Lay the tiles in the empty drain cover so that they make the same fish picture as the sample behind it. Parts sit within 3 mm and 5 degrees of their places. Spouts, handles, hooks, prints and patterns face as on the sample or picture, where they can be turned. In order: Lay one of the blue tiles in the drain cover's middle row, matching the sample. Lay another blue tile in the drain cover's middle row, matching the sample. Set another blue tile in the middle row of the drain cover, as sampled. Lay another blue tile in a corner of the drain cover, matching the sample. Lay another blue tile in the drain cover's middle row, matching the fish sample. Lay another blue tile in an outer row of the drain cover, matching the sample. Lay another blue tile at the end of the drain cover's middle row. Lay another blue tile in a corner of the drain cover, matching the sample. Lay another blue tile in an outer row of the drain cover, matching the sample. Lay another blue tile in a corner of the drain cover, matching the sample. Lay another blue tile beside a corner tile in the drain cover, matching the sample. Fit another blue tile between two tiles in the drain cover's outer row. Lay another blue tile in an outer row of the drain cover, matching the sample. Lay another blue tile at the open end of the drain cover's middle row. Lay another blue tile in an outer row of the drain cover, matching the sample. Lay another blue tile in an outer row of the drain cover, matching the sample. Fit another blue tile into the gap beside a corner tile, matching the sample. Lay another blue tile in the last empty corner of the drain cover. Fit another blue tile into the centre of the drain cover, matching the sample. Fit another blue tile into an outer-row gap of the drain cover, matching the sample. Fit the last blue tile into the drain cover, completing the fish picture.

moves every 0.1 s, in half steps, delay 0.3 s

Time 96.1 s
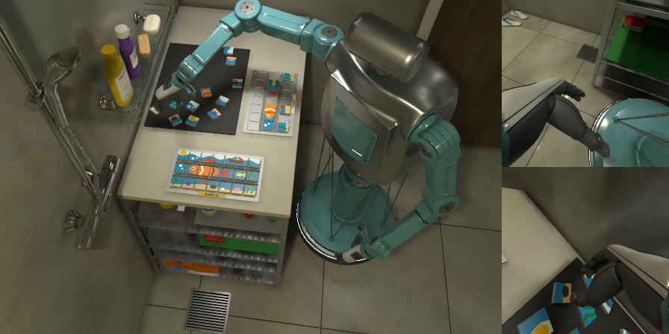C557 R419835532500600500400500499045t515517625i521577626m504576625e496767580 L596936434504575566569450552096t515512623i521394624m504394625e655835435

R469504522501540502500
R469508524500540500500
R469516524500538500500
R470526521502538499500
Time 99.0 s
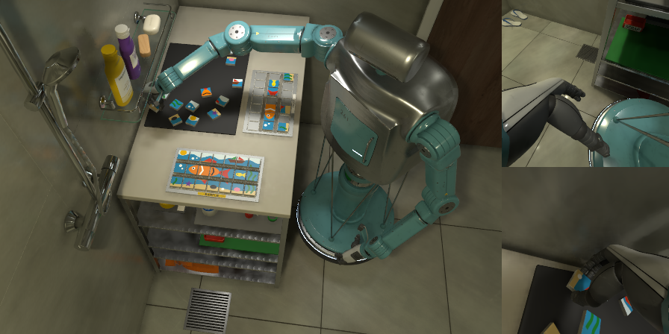C557 R405842543500600500420500560037t515520624i521571625m504572625e488772560 L596936434504575566569450552096t515512623i521394624m504394625e655835435

R586498525499460498500
R586500525499460498500
R587500522500460500500
R588500521500460500500
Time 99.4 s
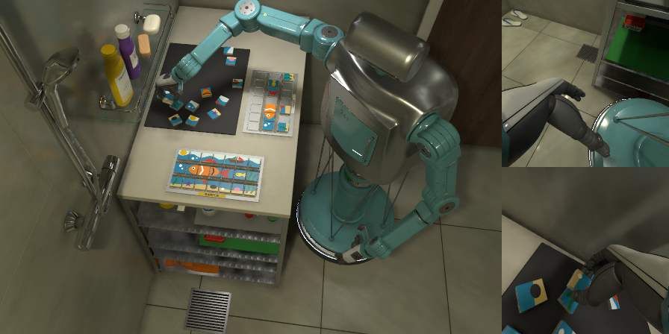C557 R420838548500600500407500536036t515521624i521571625m504572625e498767583 L596936434504575566569450552096t515512623i521394624m504394625e655835435

R587500520499460498500
R586500520499460498500
R586502520499460498500e582500549
R587500518499460498500e583500542
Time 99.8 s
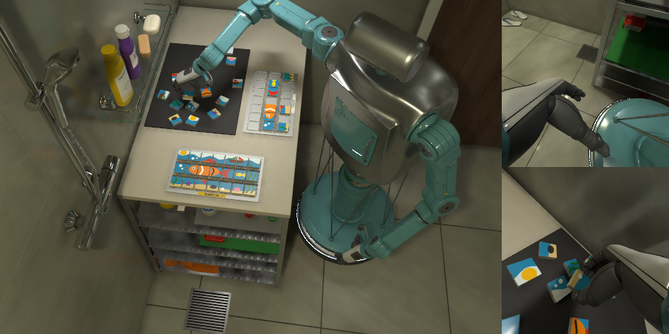C557 R438838553499600501400499508036t515521624i521571625m504572625e513766600 L596936434504575566569450552096t515512623i521394624m504394625e655835435

R588500515499460498500
R588500515499460498500
R588500515500462500500
R588500515500462500500
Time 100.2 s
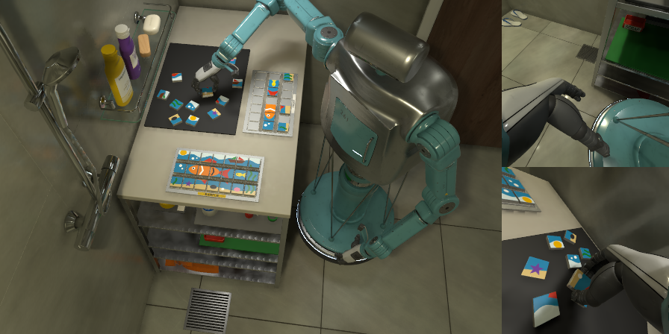C557 R457838557500600500402500479036t515521624i521571625m504572625e531766611 L596936434504575566569450552096t515512623i521394624m504394625e656835435

R587500513499460498500e563458509
R588502512499460498500
R589502510499460498500
R588500508502460499500e541444493
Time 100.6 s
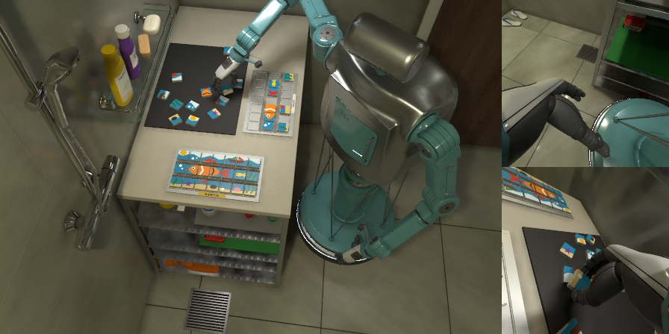C557 R475838560499600500412499452036t515521624i521571625m504572625e547760616 L596936434504575566569450552096t515512623i521394624m504394625e655835435

R587500509502460499500e555472495
R587502509499460498500e573504500
R588500506499460498500e584522499
R590500503499458498500e577514493
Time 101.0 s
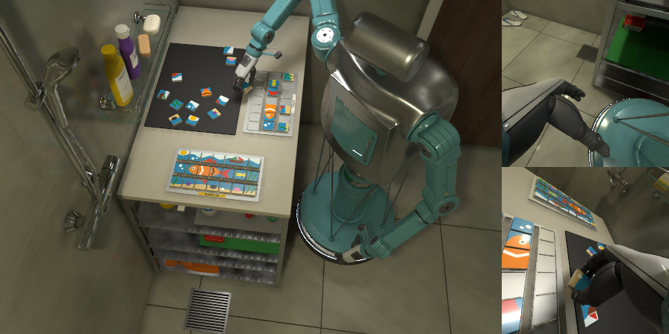C557 R494838562500600500429500429036t515521624i521571625m504572625e558749616 L596936434504575566569450552096t515512623i521394624m504394625e655835435

R590502503500458500500e556488488
R590506503500458500500e538468486
R587510504501460497500e518462487
R572522502501462497500e493472495
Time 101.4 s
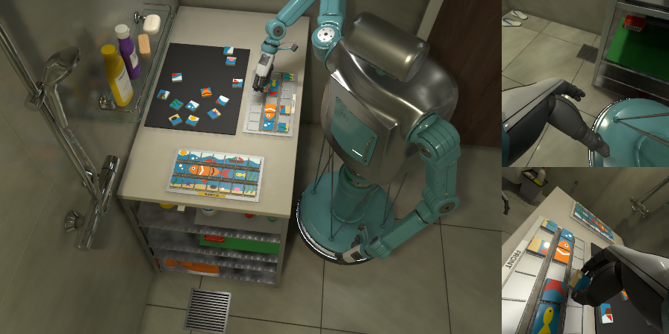C557 R513838564500600500452500412036t515521624i521571625m504572625e574750615 L596936434504575566569450553096t515512623i521394624m504394625e655835435

R554530500500466500500e471484501
R530524501500478500500
hold
hold
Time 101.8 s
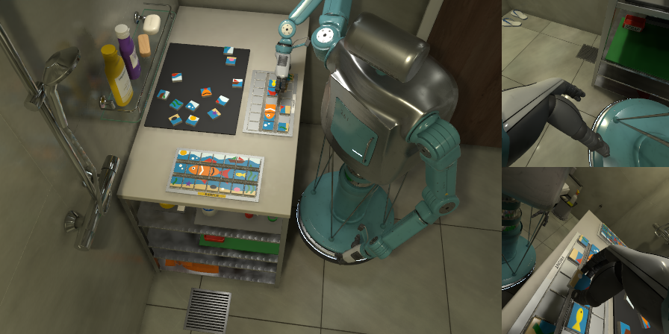C557 R530840564500600500479500402036t515521624i521571625m504572625e579744612 L596936434504575566569450552096t515512623i521394624m504394625e655835435

hold
hold
R499510498e486502503
R499522498e474506506
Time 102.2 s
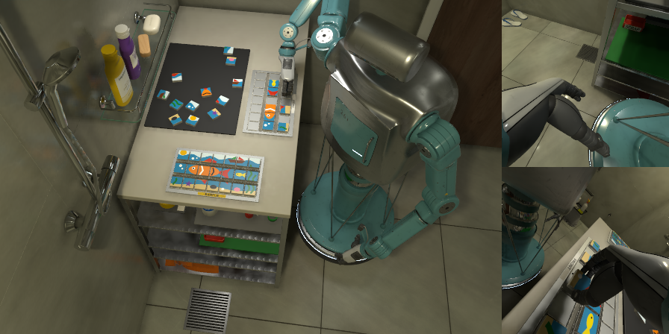C557 R534843564500600500488500401036t515521624i521571625m504572625e576743613 L596936434504575566569450552096t515512623i521394624m504394625e655835435

R499526498500502500500e472508507
R500522500e476506505
R500512500
R500504500
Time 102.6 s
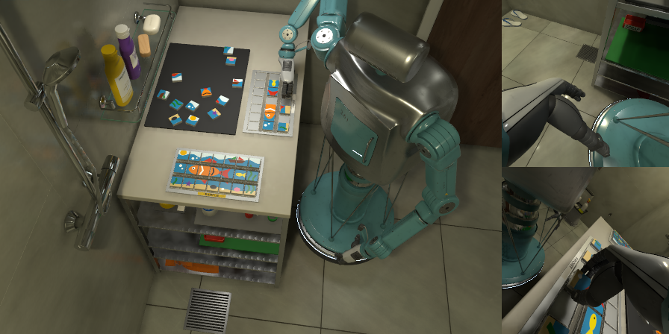C557 R534846564500600500488500401036t515521624i521571625m504572625e573744613 L596936434504575566569450552096t515512623i521394624m504394625e655835435

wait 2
R500502500t501505499i500496499m500499500
R500504500t500499500i500499500m500499500
Ri500501500m500501500
R498496501t500499500i500502500m500502500
